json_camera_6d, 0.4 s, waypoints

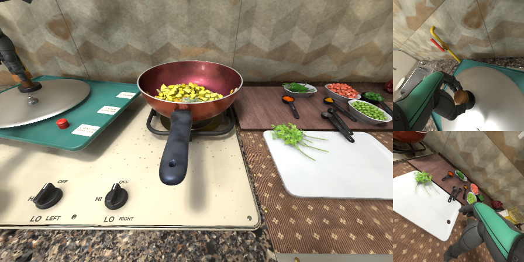R 451 41 263, 0 76 65, 0 -65 76, 96, tips 15 -12 123, 21 106 124, 4 106 125, -13 107 122, -28 104 102. L -480 -157 448, 0 76 66, 74 44 -51, 31, tips 15 -24 124, 23 -70 125, 5 -69 125, -10 -43 56, -22 -42 51. Base. Head 0 24. Camera 307, 0 -76 -65
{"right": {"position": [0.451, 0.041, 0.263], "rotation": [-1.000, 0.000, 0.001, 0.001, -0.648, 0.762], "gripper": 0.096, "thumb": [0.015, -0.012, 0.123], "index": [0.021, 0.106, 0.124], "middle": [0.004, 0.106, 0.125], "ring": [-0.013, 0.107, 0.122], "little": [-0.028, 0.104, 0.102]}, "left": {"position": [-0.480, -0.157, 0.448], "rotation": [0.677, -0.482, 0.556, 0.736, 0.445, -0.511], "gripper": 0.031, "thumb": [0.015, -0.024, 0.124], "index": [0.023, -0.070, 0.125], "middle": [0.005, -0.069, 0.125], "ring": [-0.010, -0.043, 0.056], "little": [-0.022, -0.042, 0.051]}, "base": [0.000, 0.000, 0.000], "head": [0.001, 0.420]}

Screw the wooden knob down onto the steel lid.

{"right": {"position": [0.450, 0.040, 0.263], "rotation": [-1.000, 0.001, 0.002, 0.001, -0.647, 0.763], "gripper": 0.096, "thumb": [0.015, -0.012, 0.123], "index": [0.021, 0.106, 0.124], "middle": [0.004, 0.106, 0.125], "ring": [-0.013, 0.107, 0.122], "little": [-0.028, 0.104, 0.102]}, "left": {"position": [-0.480, -0.151, 0.454], "rotation": [0.767, -0.416, 0.488, 0.642, 0.499, -0.582], "gripper": 0.016, "thumb": [0.019, -0.065, 0.106], "index": [0.021, -0.047, 0.118], "middle": [0.005, -0.047, 0.116], "ring": [-0.010, -0.043, 0.056], "little": [-0.021, -0.041, 0.051]}, "base": [0.000, 0.000, 0.000], "head": [0.000, 0.420]}
